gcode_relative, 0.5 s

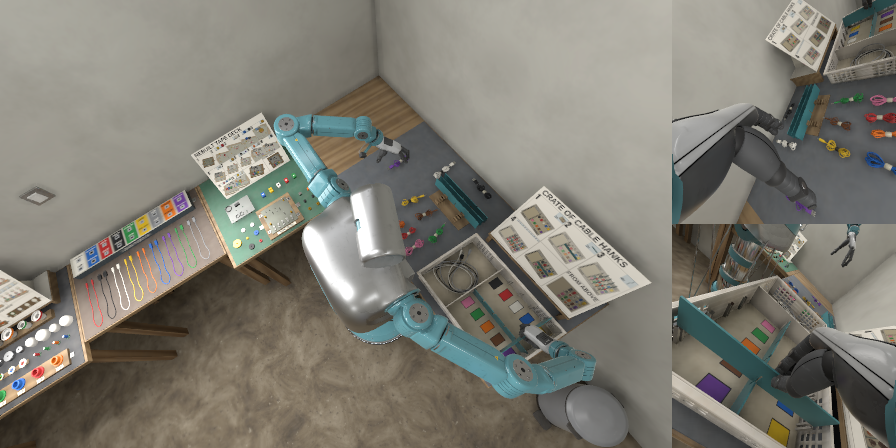R 401 -477 104, -2 5 -100, -3 100 5, 0, tips 15 39 124, 19 52 125, 5 53 125. L 348 345 308, 0 0 -100, -83 56 0, 96, tips 15 12 123, 21 -106 124, 4 -106 125. Base. Camera -44 -293 1450, 4 41 -91, 86 -47 -17

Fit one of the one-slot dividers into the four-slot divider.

T1 G91 G1 X0.1 Y0.0 Z-34.3 A0.0 B0.0 C0.0 S0.5
